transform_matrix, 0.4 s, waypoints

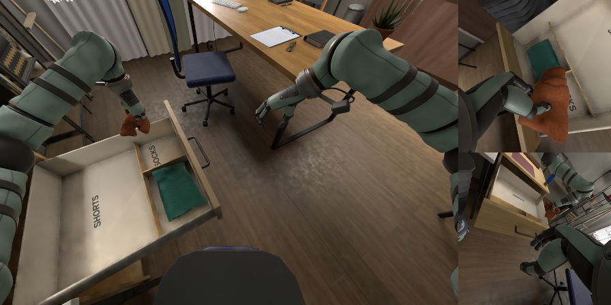R 511 -121 912, 0 0 -100, 11 99 0, 38, tips 13 14 104, 18 64 105, 3 64 105. L 600 319 847, 28 37 -88, 54 70 47, 5, tips 23 -21 105, 18 -41 105, 3 -36 104. Base. Head 0 42. Camera 215 0 1231, 53 0 -84, 0 -100 0
right matrix: -0.993 0.115 0.000 0.511 0.115 0.993 0.001 -0.121 0.000 0.001 -1.000 0.912; gripper: 0.038; thumb: 0.013 0.014 0.104; index: 0.018 0.064 0.105; middle: 0.003 0.064 0.105
left matrix: -0.794 0.537 0.284 0.600 0.608 0.701 0.373 0.319 0.002 0.469 -0.883 0.847; gripper: 0.005; thumb: 0.023 -0.021 0.105; index: 0.018 -0.041 0.105; middle: 0.003 -0.036 0.104
base: 0.000 0.000 0.000
head: -0.001 0.732

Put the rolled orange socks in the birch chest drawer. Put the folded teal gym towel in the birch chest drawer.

left matrix: -0.622 0.691 0.368 0.617 0.783 0.548 0.295 0.332 0.002 0.472 -0.882 0.804; gripper: 0.000; thumb: 0.016 -0.053 0.092; index: 0.014 -0.019 0.093; middle: 0.005 -0.027 0.098
